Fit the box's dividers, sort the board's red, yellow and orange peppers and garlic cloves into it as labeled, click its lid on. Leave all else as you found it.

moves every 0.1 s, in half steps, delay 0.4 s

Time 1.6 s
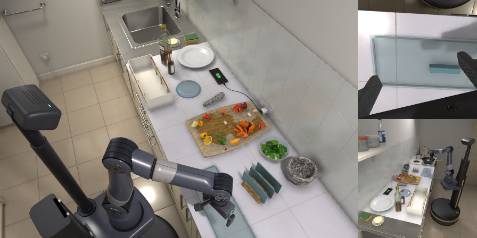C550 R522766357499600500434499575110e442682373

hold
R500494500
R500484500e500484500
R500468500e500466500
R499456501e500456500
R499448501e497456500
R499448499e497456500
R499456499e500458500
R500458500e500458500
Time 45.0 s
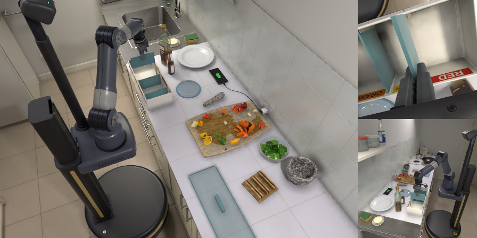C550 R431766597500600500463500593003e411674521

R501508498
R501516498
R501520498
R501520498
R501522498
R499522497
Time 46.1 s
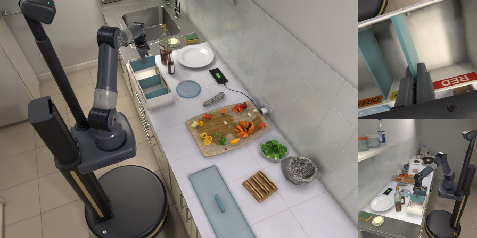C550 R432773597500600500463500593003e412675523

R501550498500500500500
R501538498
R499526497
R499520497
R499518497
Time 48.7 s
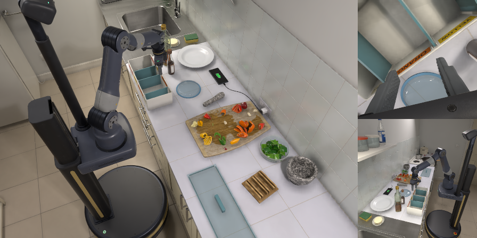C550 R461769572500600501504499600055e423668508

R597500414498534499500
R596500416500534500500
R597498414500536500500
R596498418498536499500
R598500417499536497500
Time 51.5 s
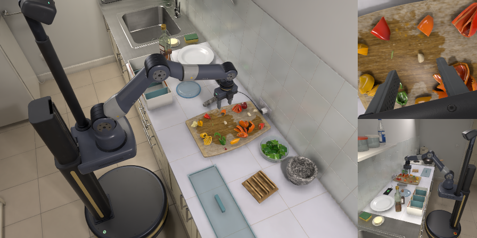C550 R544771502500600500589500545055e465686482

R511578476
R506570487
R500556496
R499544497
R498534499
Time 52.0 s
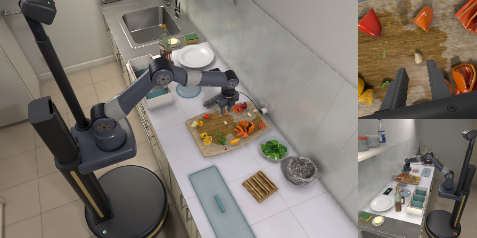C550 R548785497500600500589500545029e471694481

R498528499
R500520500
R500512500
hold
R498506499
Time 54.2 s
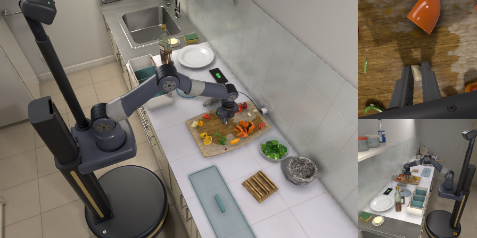C550 R548800496500600500589500545014e475700481

R498434499
R496424498
R496422498
R498436499
R498454499
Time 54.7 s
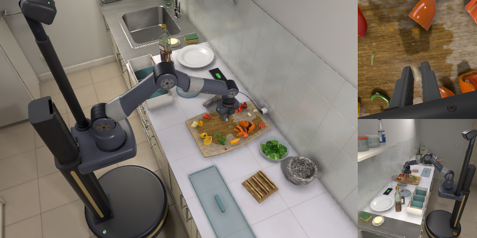C550 R548792496501600500589499545013e473696481

R498476499
hold
hold
hold
R482498507500502500500
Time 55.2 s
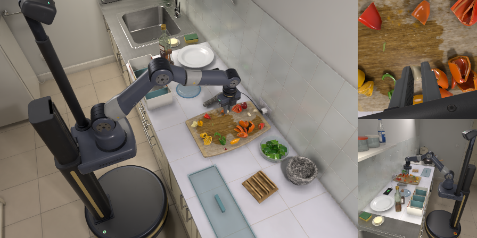C550 R548776496500600500589499545013e468690480

R461496520
R436494535
R416492546500502500500
R402492553
R394492556499504502500
R390492561
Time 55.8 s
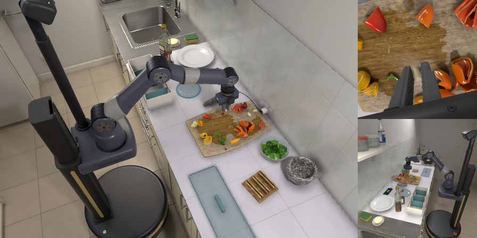C550 R543775499500600500590500545013e463684481

R390492561502502501500
R391492559502504501500
R391490559
R391492559
R391494559502504501500
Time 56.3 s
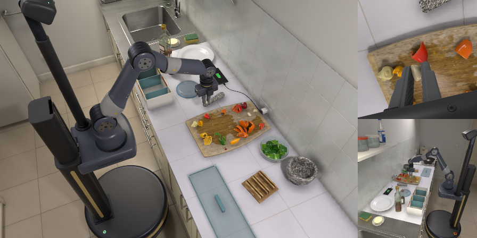C550 R518773513500600499591500543013e448672486

R393496560
R395498559501504503500
R401508555
R414522547
R442546531502502501500
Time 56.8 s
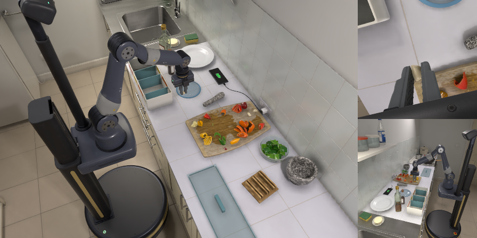C550 R489771529501600500592499540013e431663489

R470570517
R490586507
R499588502500500500500
R501576498
R499562497
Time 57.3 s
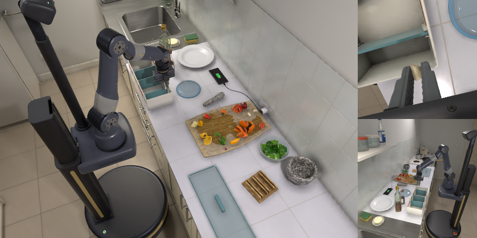C550 R465776543500600500593500538013e422662494

R499548497
R501538498
R501520498
hold
hold
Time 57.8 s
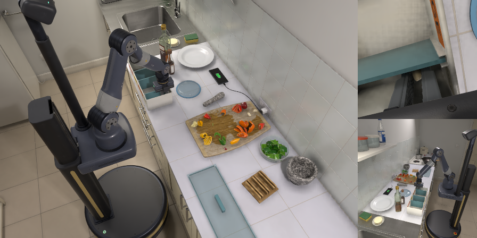C550 R464799543500600500593500537013e432671507

hold
hold
hold
R502500496
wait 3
R498500499500500500511
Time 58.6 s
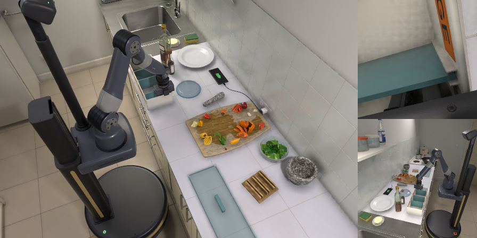C550 R464803544500600500593500537013e433672508

hold
hold
R499498497
R499488497
R499470497
R499448497
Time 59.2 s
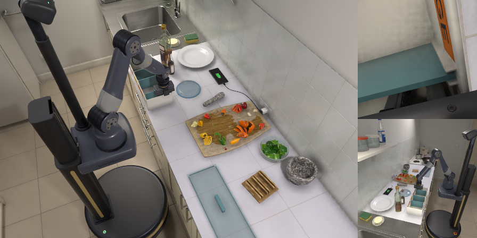C550 R464803543500600500593500537025e433672508

R499430497
R500416496
R502402495
R511406481500498500540
R527428459500494500500
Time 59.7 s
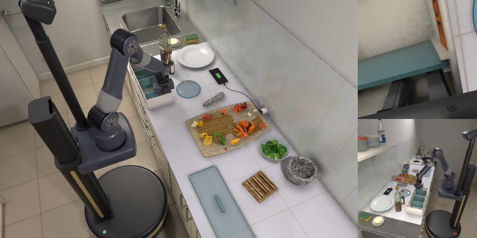C550 R464797543500600500593500537024e430669505

R546458435500490500500
R562476414500486500500
R571488400499484502500
R575494395498484499500
R578498393498484499500
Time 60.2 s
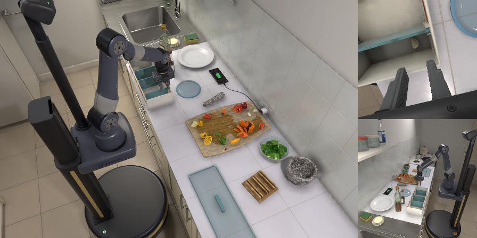C550 R468773538500600500592499540038e421660489

R576498394498484499500
R576500394498484499500
R576500392498484499500
R574500397498486499500
R568502406498486499500
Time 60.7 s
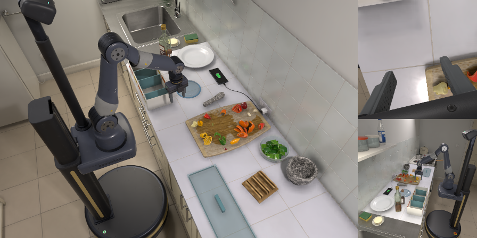C550 R486770513500600501585500552064e426660481

R556504424498488499500
R540504445498492499500
R524502467
R508500486
hold
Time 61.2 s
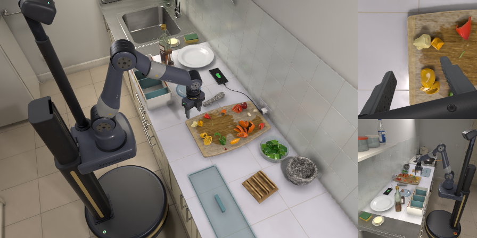C550 R505770486499600501577500563064e437663473

hold
hold
hold
hold
R497500501
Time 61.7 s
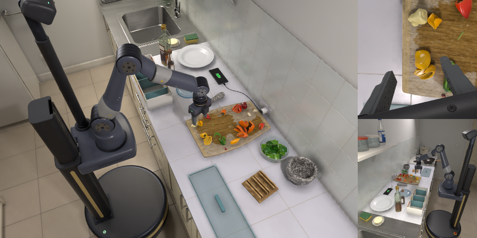C550 R511771478500600500575500566064e441665470

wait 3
R508514492500510500496
R518532484500522500500
R525552478501532498496
R527562479501536498496
R518570484500524500496
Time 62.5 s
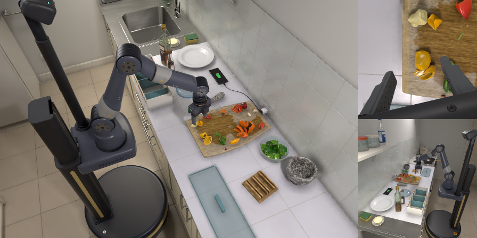C550 R511771478500600500575500566064e441665471

R508570492500510500496
R501558498500502500496
R498542499501500498496
R498536499
R498530499500500500496
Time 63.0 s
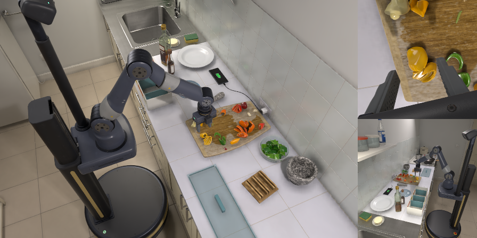C550 R517786474500600500589500546055e451672470

R498518499
R500504500500498500496
hold
R498498499501500498496
hold
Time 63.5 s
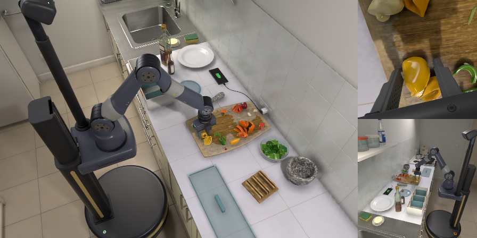C550 R517798474500600500590500544044e458677470

R498498499500500500496
hold
R498496499
R498484499500500500496
R498466499
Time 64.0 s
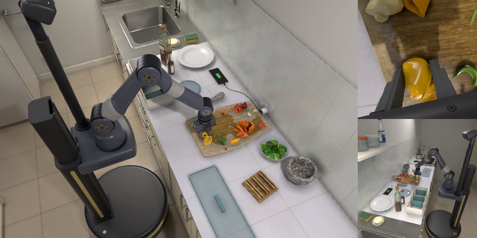C550 R517799474500600500589500545037e458677470

R498448499500500500506
R498438499
R498428499
R496428498
R496440498
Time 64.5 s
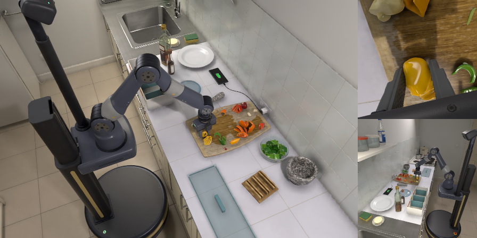C550 R517795474500600500589500545034e457676470

R498458499
R500478500
hold
hold
hold
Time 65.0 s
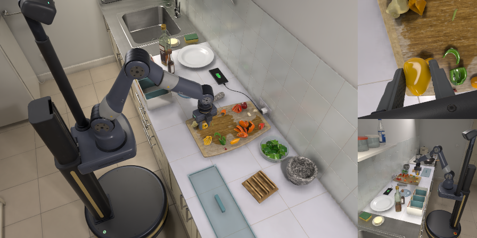C550 R517777474500600500589500545034e447668469

R485498513
R470496533
R453494558500502500500
R438494575
R426494588500502500500
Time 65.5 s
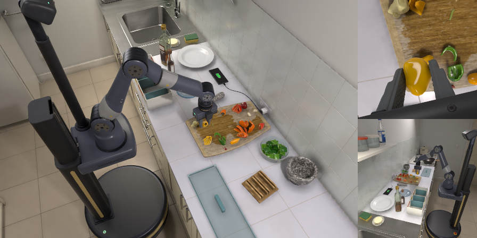C550 R517775474500600500589500545034e447668469

R421492594
R419492600502502501500
R418492601502502501500
R418494601502502501500
R419492600502502501500
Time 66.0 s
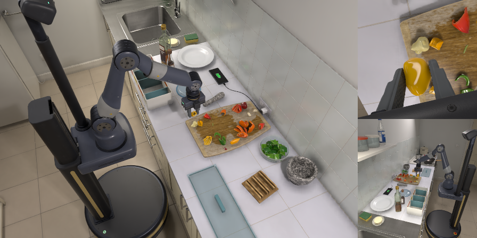C550 R502774493500600499590500544034e437663475

R419492600502502501500
R419492600502502501500
R419494598502502501500
R419492598502502501500
R421492599502502501500
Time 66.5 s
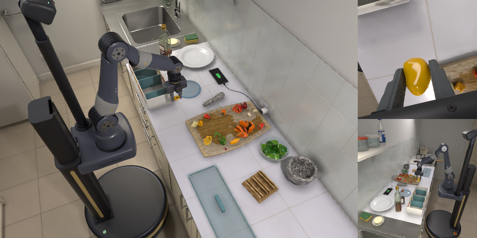C550 R480772521500600499591500542034e425660483

R420494600502502501500
R418494601501502503500
R419494600501502503500
R421498599502502501500
R420502600502502501500
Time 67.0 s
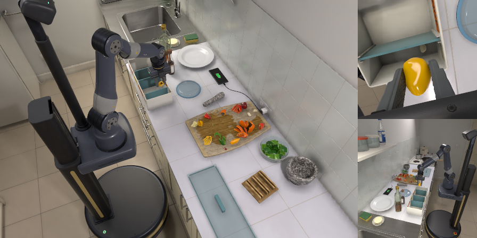C550 R456770550501600499592500540034e416660494

R423510595502502501500
R431520587502502501500
R451544561502502501500
R474568534
R488586517
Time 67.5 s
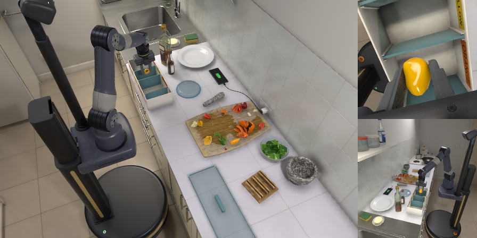C550 R434771577501600499592500538034e411666509

R496590509
R498580505
R498566504
R499548502
R500538500
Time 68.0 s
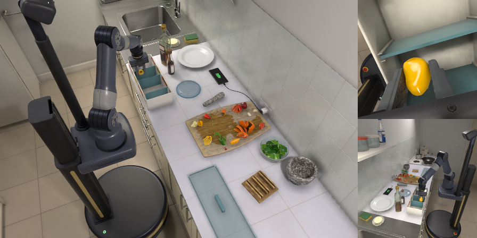C550 R426787587500600500593500538034e410673521

R500522500
hold
hold
R499498497
hold
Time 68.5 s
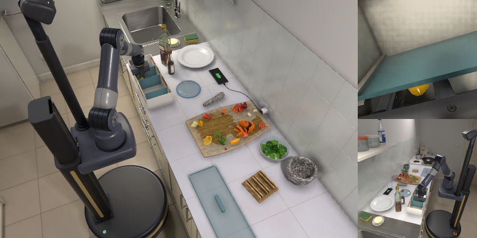C550 R426802588500600500593500538034e412681530

R500498496
hold
hold
hold
R501498498500500500511
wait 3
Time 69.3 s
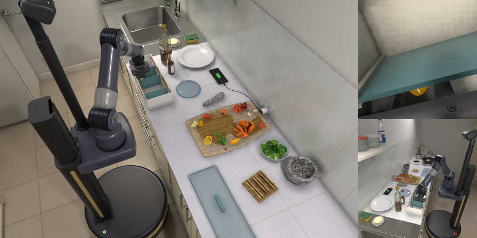C550 R426802588500600500593500538034e412682530

R499488497
R499468497
R499446497
R499426497
R502412495
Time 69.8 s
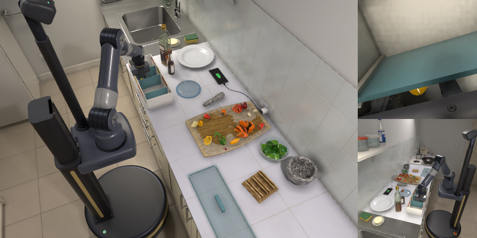C550 R426802588500600500593500538045e412682530

R504398491
R516406474500490500519
R534430447500470500500
R555454421498454499500
R567472403498446499500
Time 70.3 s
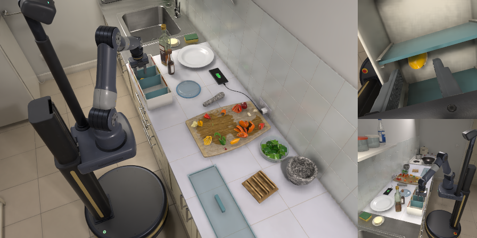C550 R427781587500600500593500538045e410672519

R574484393498444499500
R577492390500446500500
R577496390498448499500
R577498390498448499500
R575500389498448499500
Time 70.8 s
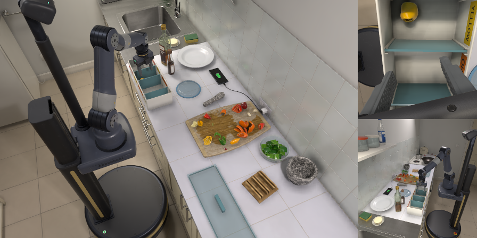C550 R441769566500600500570500571064e412662501

R578500388498450499500
R576500392499450497500
R577500390499448497500
R575502389498448499500
R576502392498450499500
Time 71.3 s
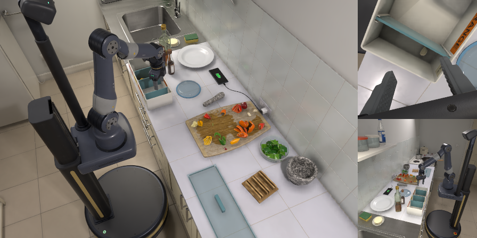C550 R460769540499600501533500594064e415658489

R580500389496450498500
R577500390496450498500
R576500392498450499500
R577502390498448499500
R580504389498448499500
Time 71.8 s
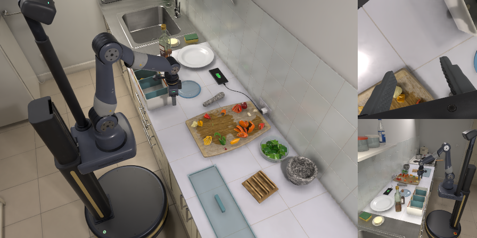C550 R483769508500600501481499598064e422658478

R580504389498450499500
R575506395496452498500
R570506402497452497500
R558506419498460499500
R541506442498472499500
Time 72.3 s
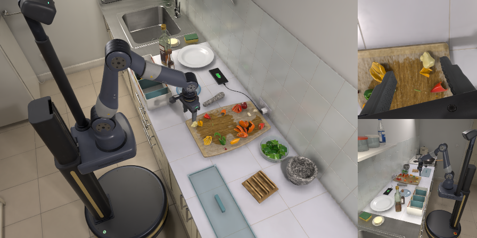C550 R503769479499600501439499579064e434661470

R524504467498482499500
R508500486
R502500496
hold
hold
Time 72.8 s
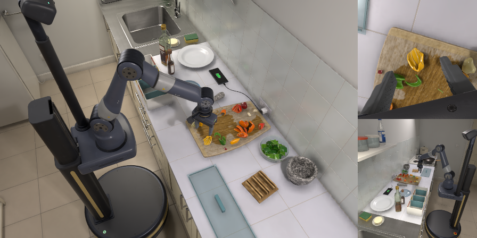C550 R516771460500600500417499556064e443666464

hold
hold
R499500502
R498500504
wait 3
R507514505500508500496
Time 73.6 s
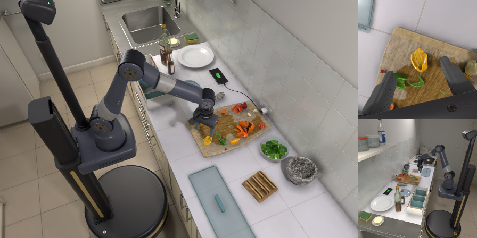C550 R516771460500600500417500555064e444667463

R512534512501518498500
R520556520501530498496
R524570524500536500500
R520576520502528501496
R509570510
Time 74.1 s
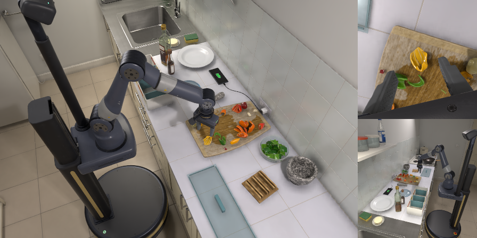C550 R517773461500600500419500559060e445667464

R501556503501504498500
R500544500
R498534499
R498530499500500500496
R498518499
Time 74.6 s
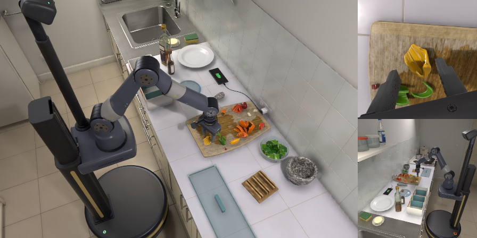C550 R522792465500600500433499574052e457676465

R498506499500500500496
R498498499
R498498499500500500496
R498498499
R498498499500500500496
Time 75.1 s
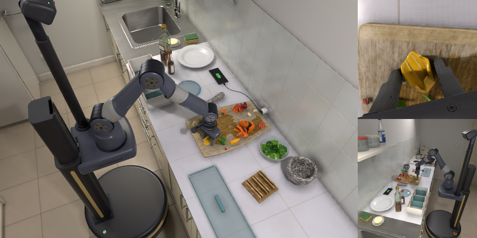C550 R522800465500600500434500575044e462680465

hold
R500498500500500500496
hold
R498496499500500500496
R496482498500500500506
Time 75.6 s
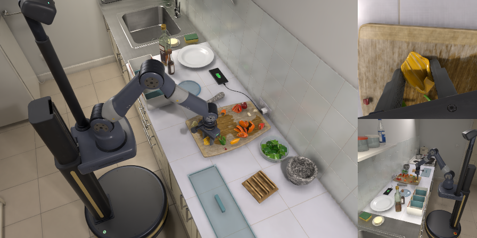C550 R522800465500600500434500575038e461680465

R498466499
R498450499500500500506
R498434499
R496426498
R498422499
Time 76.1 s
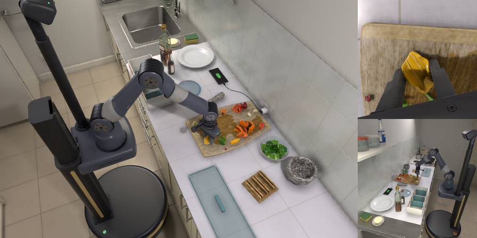C550 R522796465500600500434500575036e460679465

R498436499
R498454499
R498476499
hold
hold
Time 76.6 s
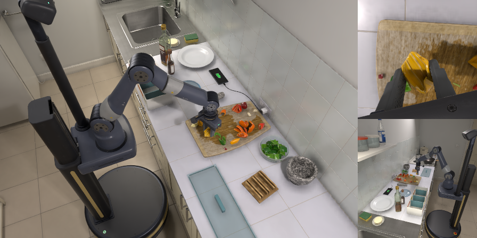C550 R522779465500600500434500575036e452672465

R487500518500496500500
R474498539501494498500
R456494564501490498500
R443492584500486500500
R434492600500484500500
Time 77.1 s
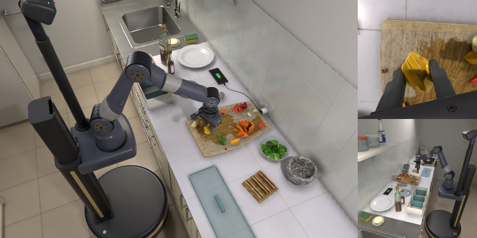C550 R522775465500600500433500575036e450670465

R430492604500484500500
R425492609502484501500
R425494609502482501500
R427494610502482501500
R427492610502482501500
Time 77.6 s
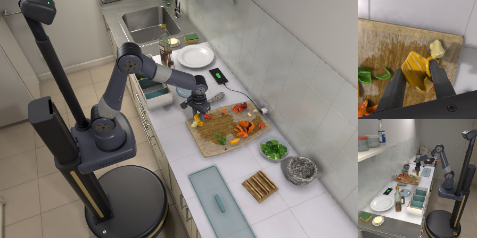C550 R508774487501600500425501566036e441665473

R427492610502482501500
R426492612502482501500
R426494612501484503500
R428494608501484503500
R431494607502482501500
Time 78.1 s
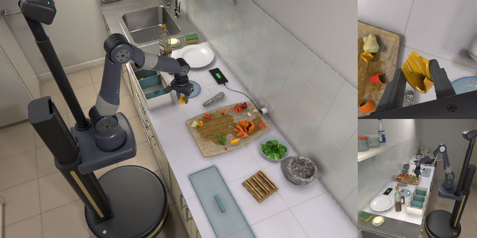C550 R489772516501600500415501553036e430661482

R427492610502482501500
R428492608502482501500
R429494611502482501500
R429498611500482500500
R430502609500482500500
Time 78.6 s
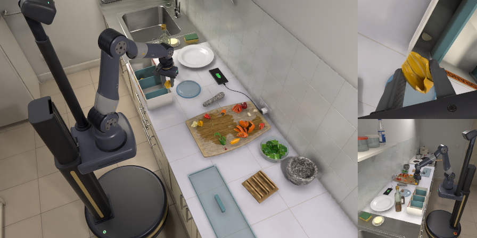C550 R469770547501600500408501539036e423662493

R431510605502482501500
R437520597502482501500
R457544568502486501500
R473568541502492501500
R489586519
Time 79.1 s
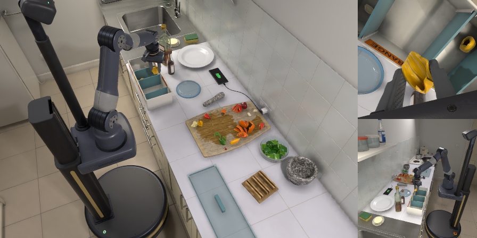C550 R450770577501600499403501523036e418667508

R497590507
R498582504
R498566504
R498554504
R499542502
